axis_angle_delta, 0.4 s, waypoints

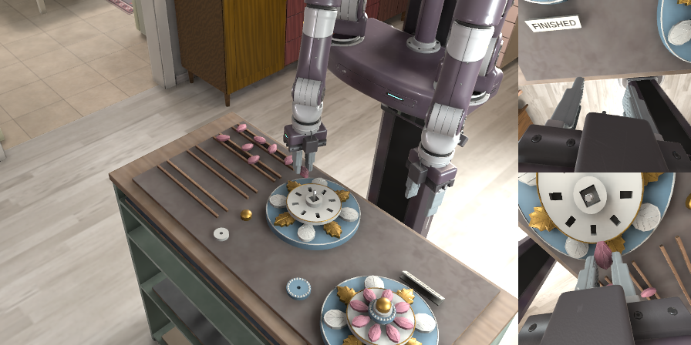R 377 -16 981, -1 -1 -100, 90 -43 0, 21. L 316 285 1034, 0 0 -100, -27 -96 0, 54. Base. Camera 1132 648 1834, -51 -56 -66, -74 67 0

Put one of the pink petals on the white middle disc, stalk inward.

right position: -0.3 2.7 -0.5; rotation: 0.00 -0.01 -1.00 9.3; gripper: 1.8
left position: 0.0 0.0 0.0
base: 0.0 0.0 0.0
